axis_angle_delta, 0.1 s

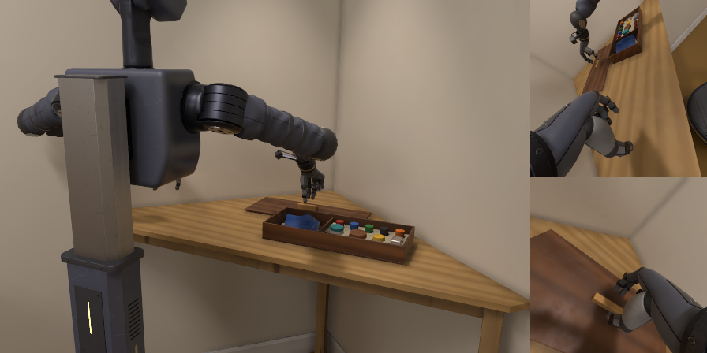R 710 -234 65, -1 0 -100, 100 -5 -1, 40, tips 15 19 124, 24 74 125, 6 74 125, -10 40 66, -22 39 60. L 414 193 129, 0 0 -100, -47 89 0, 40, tips 15 -9 125, 15 -84 125, 7 -43 74, -10 -40 66, -21 -39 60. Base. Camera -895 -743 550, 89 38 -24, 40 -92 1

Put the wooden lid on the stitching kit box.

right position: 0.0 0.0 -0.5; gripper: 3.9; thumb: 0.0 0.1 0.0; index: 0.0 0.0 0.0; middle: 0.0 0.0 0.0; ring: 0.0 0.0 0.0; little: 0.0 0.0 0.0
left position: 0.0 0.0 0.0; gripper: 3.9; thumb: 0.0 0.0 0.0; index: 0.0 0.0 0.0; middle: 0.0 0.0 0.0; ring: 0.0 0.0 0.0; little: 0.0 0.0 0.0
base: 0.0 0.0 0.0
